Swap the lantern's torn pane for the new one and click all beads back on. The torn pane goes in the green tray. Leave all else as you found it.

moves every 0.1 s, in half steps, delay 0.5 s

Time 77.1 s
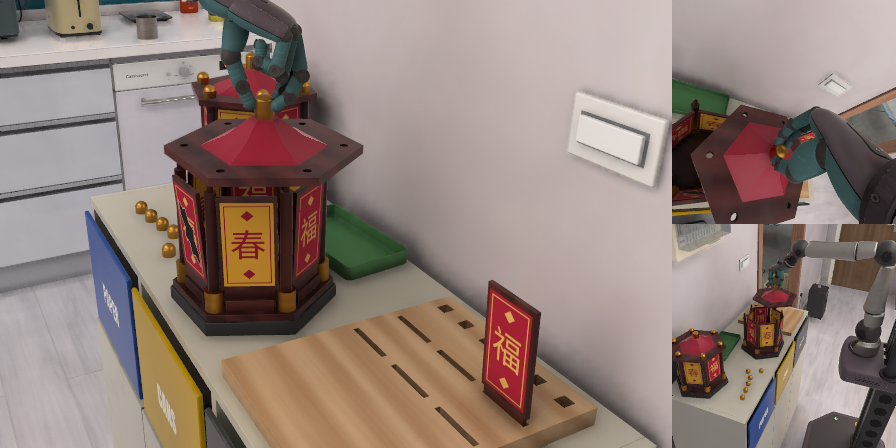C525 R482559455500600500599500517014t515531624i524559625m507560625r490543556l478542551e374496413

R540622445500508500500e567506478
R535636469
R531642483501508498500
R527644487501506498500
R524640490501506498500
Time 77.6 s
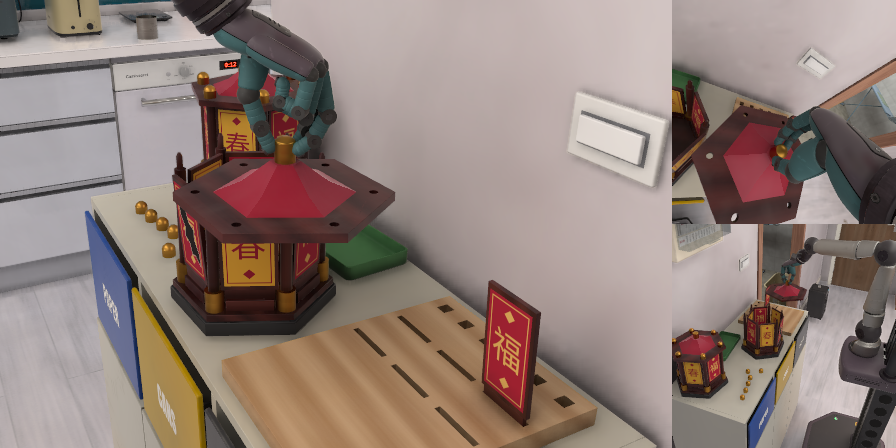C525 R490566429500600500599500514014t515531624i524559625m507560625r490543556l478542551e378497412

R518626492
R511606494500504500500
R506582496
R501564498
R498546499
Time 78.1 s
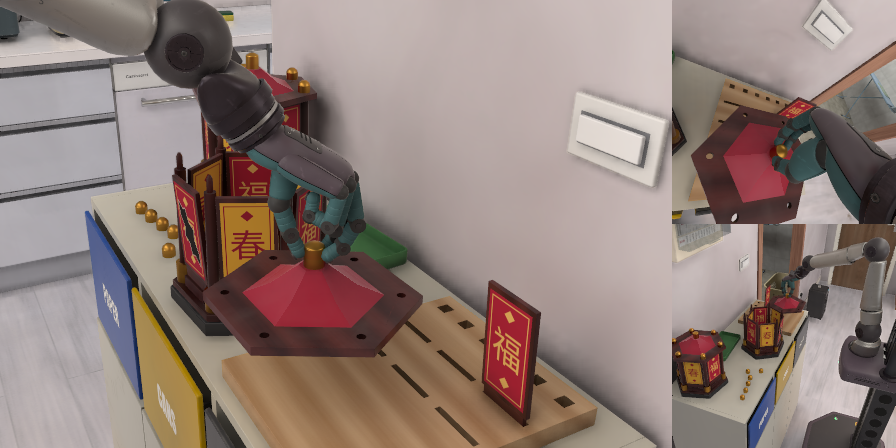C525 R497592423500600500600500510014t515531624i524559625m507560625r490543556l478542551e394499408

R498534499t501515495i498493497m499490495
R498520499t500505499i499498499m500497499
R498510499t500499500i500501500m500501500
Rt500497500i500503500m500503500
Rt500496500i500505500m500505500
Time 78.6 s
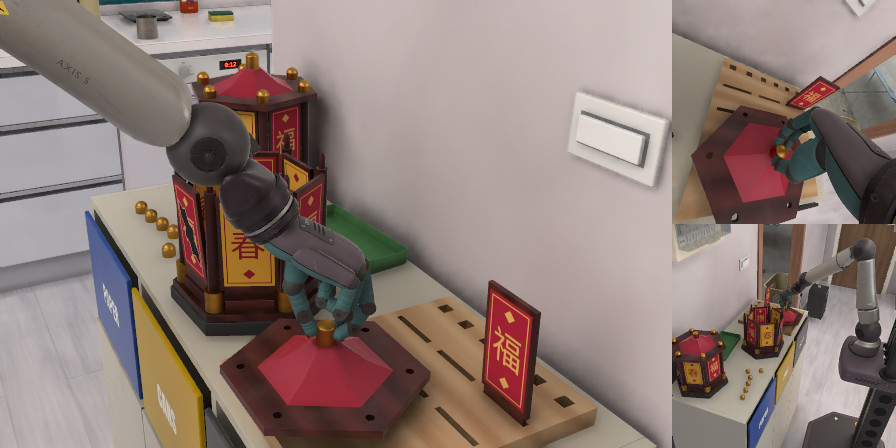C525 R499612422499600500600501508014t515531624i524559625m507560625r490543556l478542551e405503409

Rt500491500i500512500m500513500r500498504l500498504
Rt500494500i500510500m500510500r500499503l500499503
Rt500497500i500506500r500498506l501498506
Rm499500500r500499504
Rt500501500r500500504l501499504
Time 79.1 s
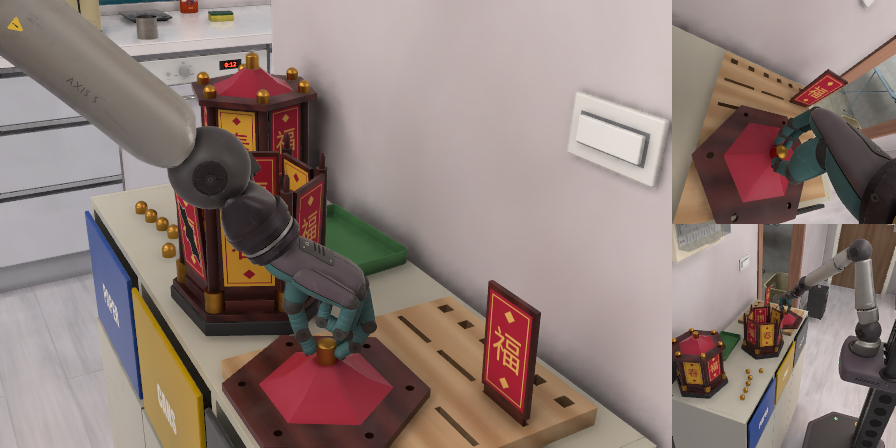C525 R499615423500600500600500508019t515527624i524561625m507562625r490543556l478542551e407504409

Rr500500502l500500502
Rr500500502
Rl500500501
Rr500499501
Rr500499501
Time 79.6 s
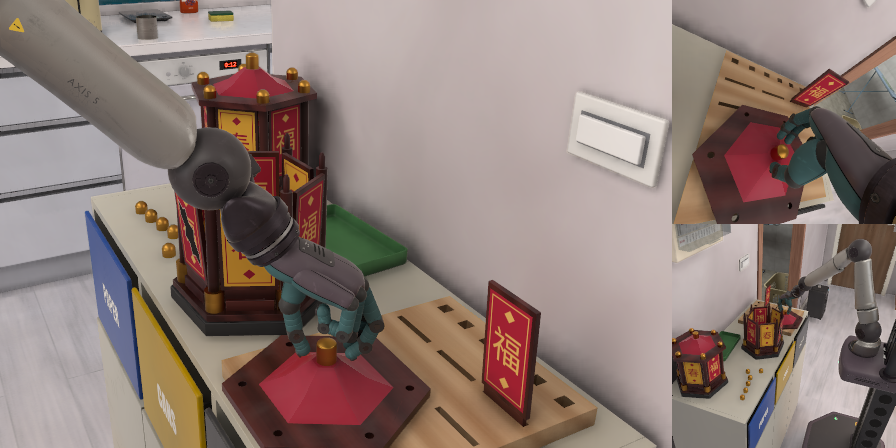C525 R499615423500600500600500508036t515521624i524572625m506572625r490541563l479539557e407504409

hold
Rr500500501
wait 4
R496498500
hold
hold
R498498499
hold
hold
R498480499
R496462500m500499500
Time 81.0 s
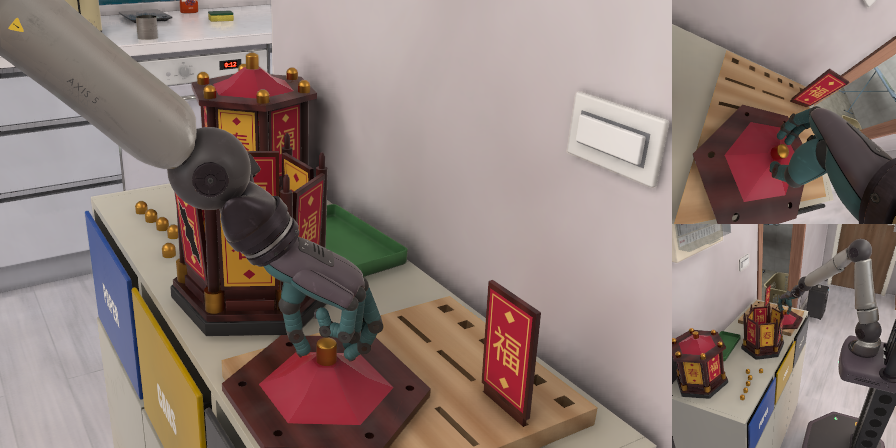C525 R499615423500600500600500508035t515522624i524572625m506572625r490540566l479539560e407504410

R486440507501494498500i500499500
R473428519501488498500
R453416535500482500500
R436408549500476500500m500501500
R423404561500474500500
R413406568500472500500
R410412571500472500500
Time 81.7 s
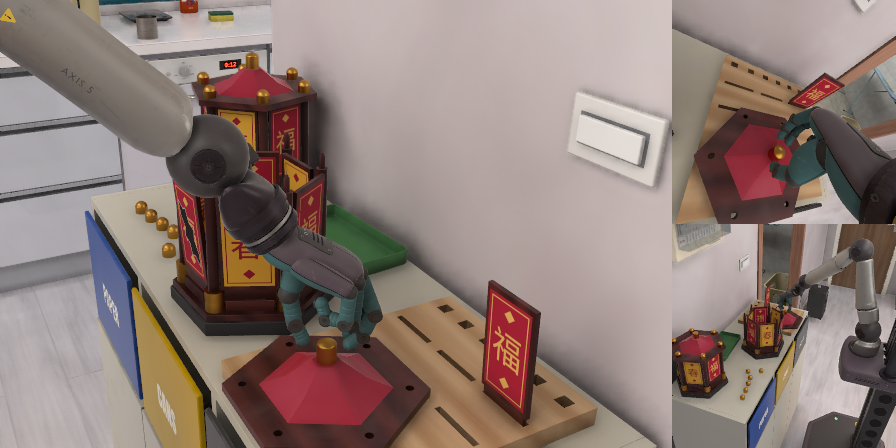C525 R498608424500600500600500510034t515522624i524571625m506571625r490540566l479539560e402502408

R407416574500472500500
R403424577499474502500
R402430581499474502500
R398440584501476503500
R397452587502476501500
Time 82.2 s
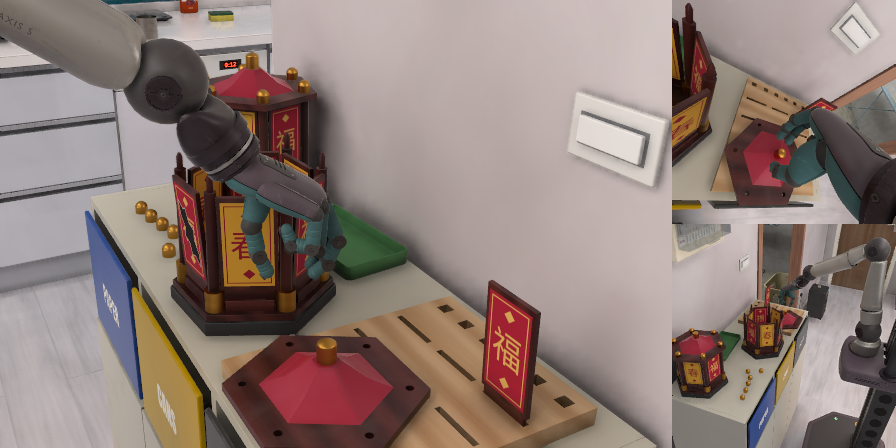C525 R486592433501600500597499524034t515522624i524571625m506572625r490540566l479539560e382497410

R399472592502476501500e411514522
R403492594500476500500
R415506584500478500500
R432512569500482500500
R458508545502488501500
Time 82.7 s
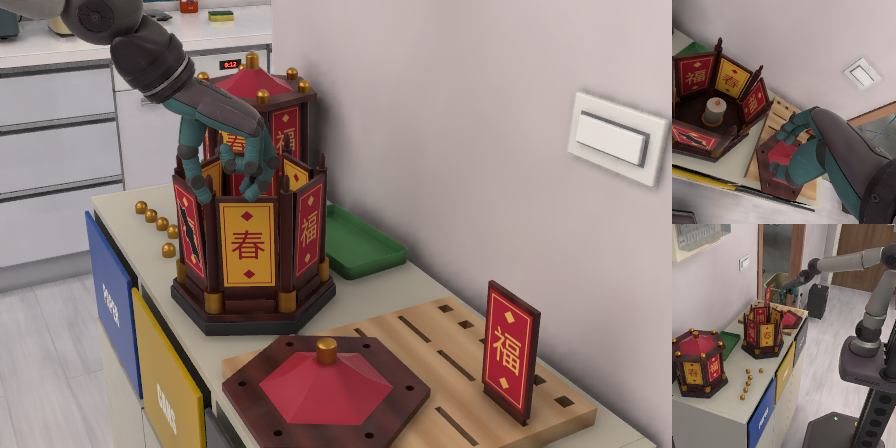C525 R467578449500600500591500540034t515522624i524571625m506572625r490540566l479539560e360497416

R477504523
hold
hold
hold
hold
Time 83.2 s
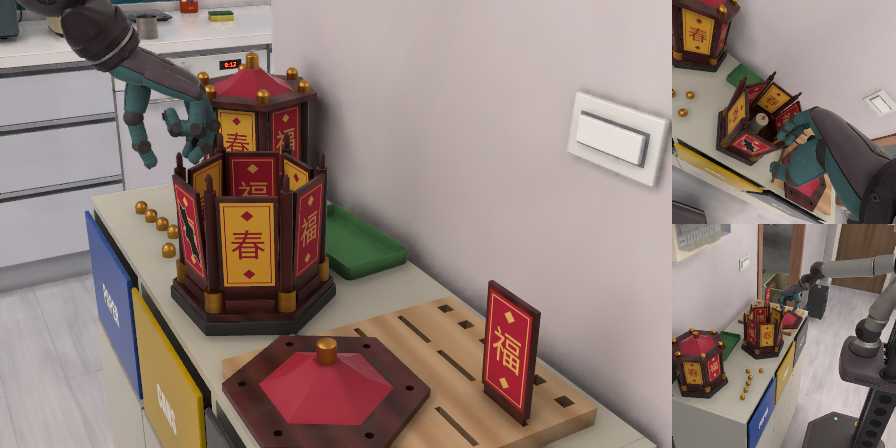C525 R450577465501600500585500553034t515522624i524571625m506572625r490540566l479539560e349499418

hold
hold
R503500497
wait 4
R513510505
R526522515
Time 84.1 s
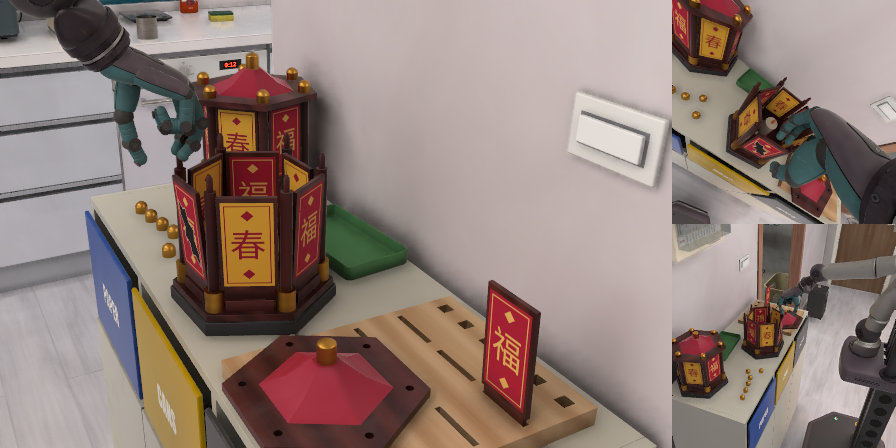C525 R448578467500600500584500555034t515522624i524571625m506572625r490540566l479539560e349499417

R537536522
R540542523
R530546517
R518546509
R507546503
R502542501t500505500i500495500m500495500
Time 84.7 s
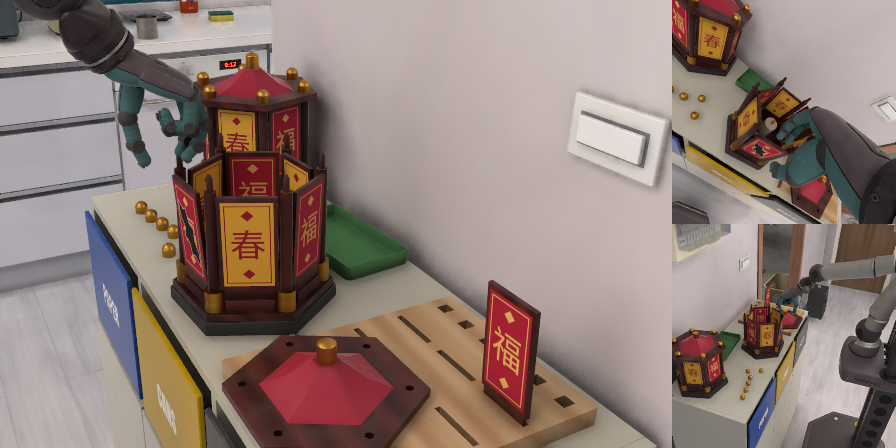C525 R450579469500600500584500555034t515522624i524571625m506572625r490540566l479539560e355498417

R504532502t500509500i500491500
R506516502t500504500i500496500m500495500
R507506503t500503500i499496500m500495500
R507502503t500499500i499500500m500499500
R506500502t500505499i499498500m500498499r500500499l500500499
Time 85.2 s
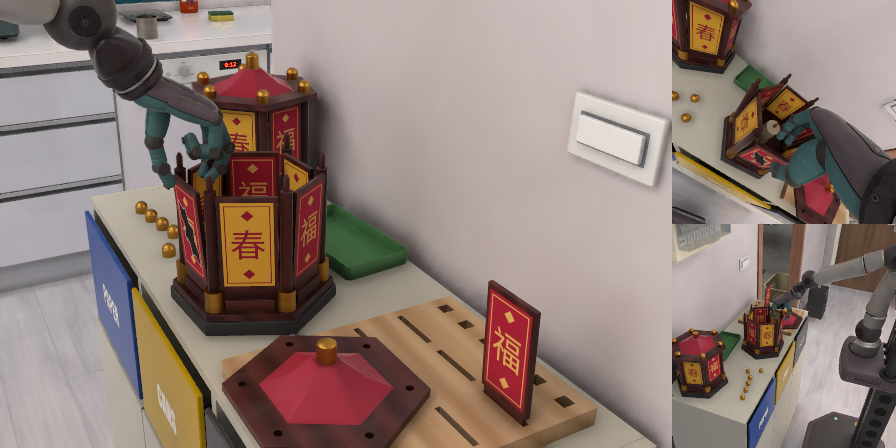C525 R455588472500600500584500555034t515522624i524571625m506571625r490540566l479539560e366496414

Rt500503500i500499500m500498500r499500500l501500500
Rt500503499m500497499
Rt500502500i501497500m500496500
Rt500502500i500496500m500496500
Rt499502501i500496500m500496500r501500500
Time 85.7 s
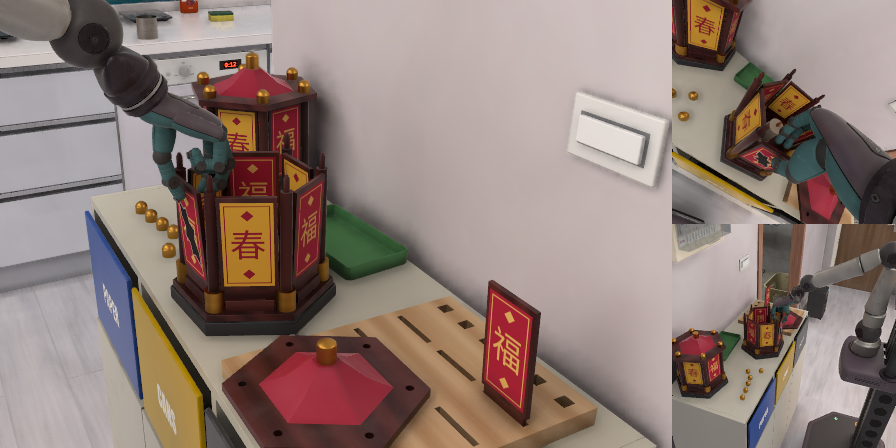C525 R456591473500600500584500555020t515528624i523563625m506565625r490540566l479539560e370496413

Rt499502501i500496500m500496500
Rt500503500i500496500m500496500
Rt500505500i500495500m500496500
Rt500505500i500495500m500496500
Rt500499500i500495500m501500500
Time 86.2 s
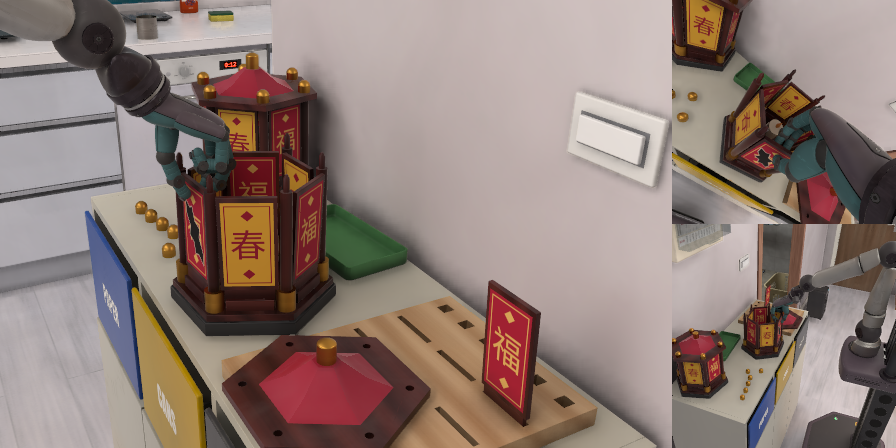C525 R457591473500600500584500555011t516533624i524559625m506559625r490540566l479539560e371496413

Rt501506498i499498499m500498499r500500499l500500499
Rt501513495i498496497m500496497r500500497l500500498
Rt502518494i498495497m499494497l500500497
R501492498t502515494i498493497r500500497
R499484497m499493497r500500497l501500497
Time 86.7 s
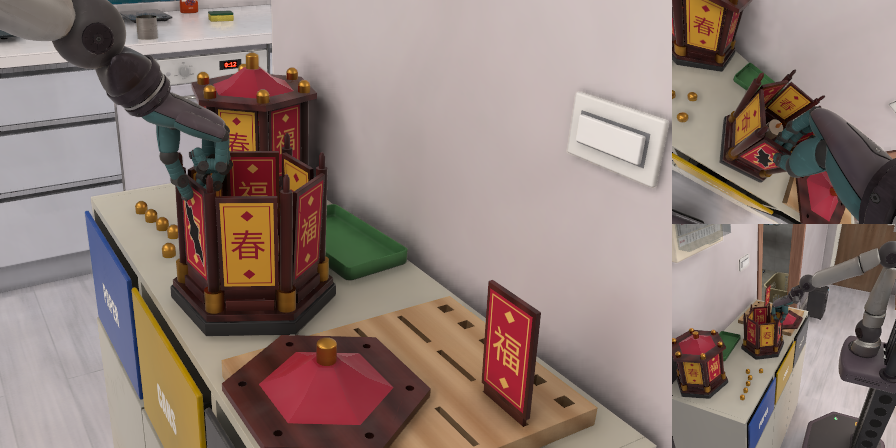C525 R457591473500600500584500555003t515536625i524554626m506554626r490540566l479539560e371496413

R501478498
R499476497i499492497r499500497l501501498
R499474497r499500497l500500498
R499472497
R499466497r500501498l500501498
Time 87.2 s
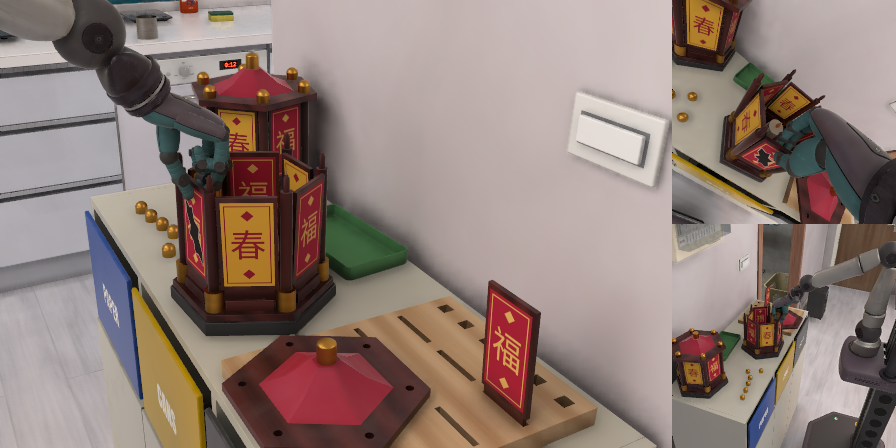C525 R457591473500600500584500555001t515538624i523554625m506554625r491540563l479539556e370496413

R495460496
R483460489
R472464480t501514495r500501499l500501499
R461470473e426512521
R459476472e427514520
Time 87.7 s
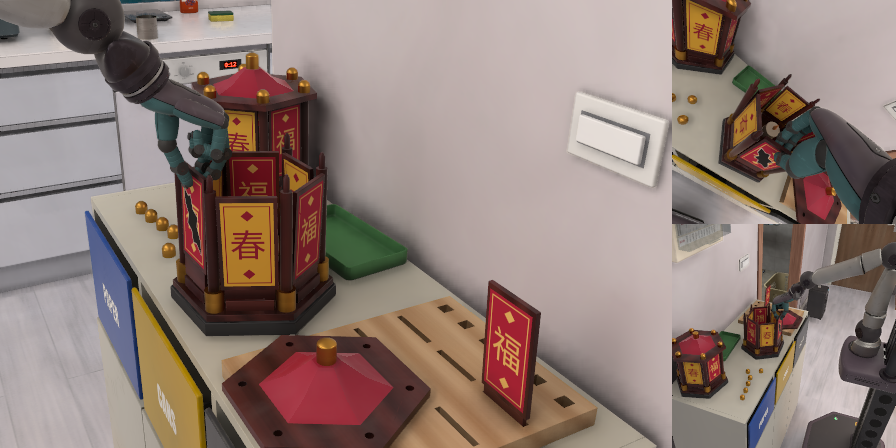C525 R457586473500600500584500555001t515538624i524554625m506554625r490540559l479539553e366496414

R470484479r500501499
hold
R492498492
hold
R499500497
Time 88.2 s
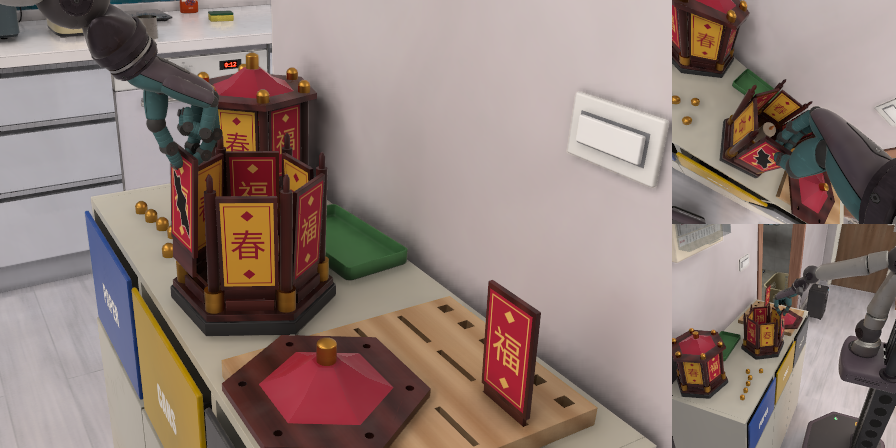C525 R453580470500600500584500555001t515538624i524554625m506554625r490541557l478541551e355498417

hold
R502496496499496502500
R506486492494486500500
R509476484487474499500
R514466477482464497500
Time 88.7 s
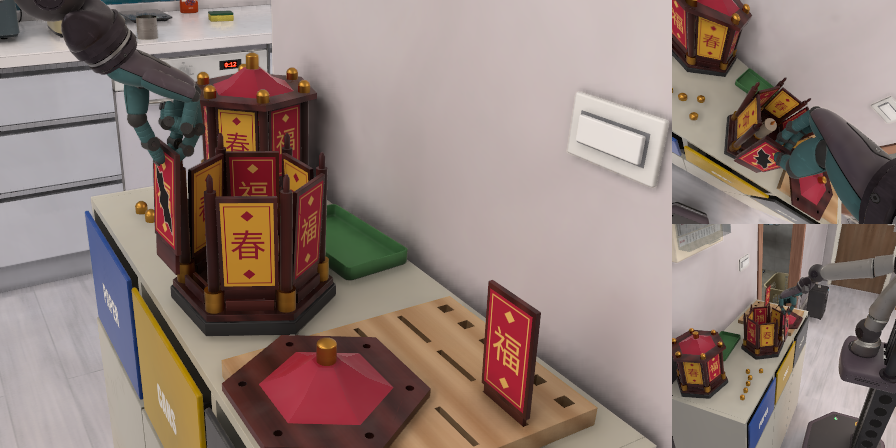C525 R450578468500600500584500555001t515538624i524554625m506554625r490542556l478541551e351499418

R517460475479458498500
R523452471477456497500
R528446468477454497500
R536442465477454497500
R542440466477454497500
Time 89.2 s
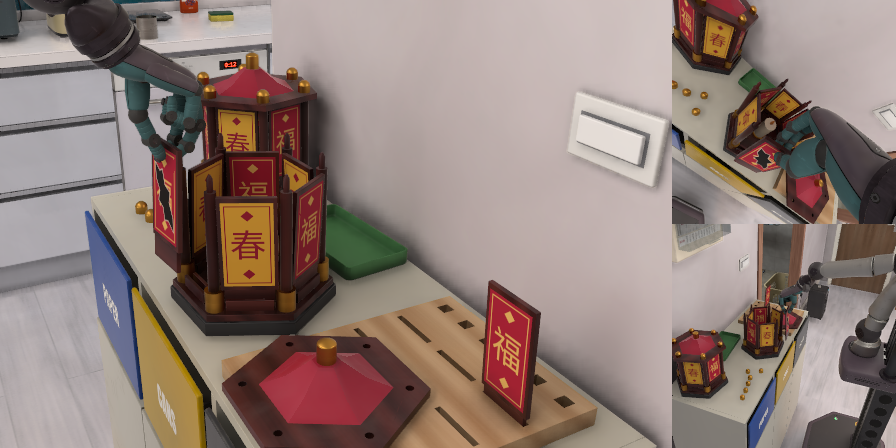C525 R451576467501600495577502563001t515538624i524554625m506554625r490542556l478541551e352498417

R552442468477454497500
R561442469479454498500
R571444471479454498500
R582446473479454498500
R599450476477456497500
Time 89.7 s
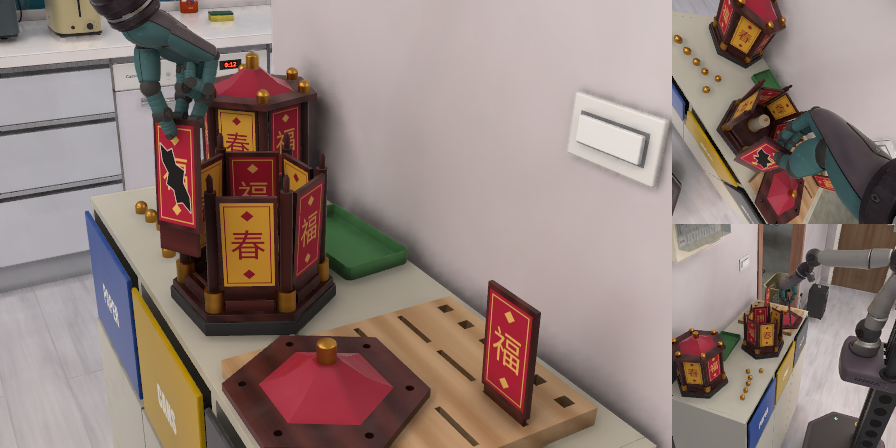C525 R457564460508598480553513584001t515538624i524554625m506554625r490542556l478541551e359497415

R616454481477456497500
R630466489480458496500
R641482500482462497500
R641504515484466498500
R639524529486470498500
